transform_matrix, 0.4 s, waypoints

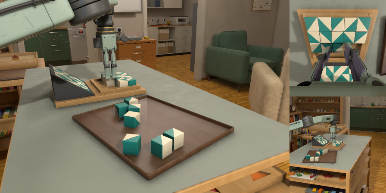R 701 314 72, 0 0 -100, 0 -100 0, 40. Base. Camera 472 -538 272, 38 86 -33, 91 -41 -2
matrix: 1.000 -0.005 0.005 0.701 -0.005 -1.000 -0.001 0.314 0.005 0.001 -1.000 0.072; gripper: 0.040
base: 0.000 0.000 0.000

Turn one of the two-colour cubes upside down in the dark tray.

matrix: 0.997 -0.072 0.000 0.700 -0.072 -0.997 -0.006 0.285 0.000 0.006 -1.000 0.095
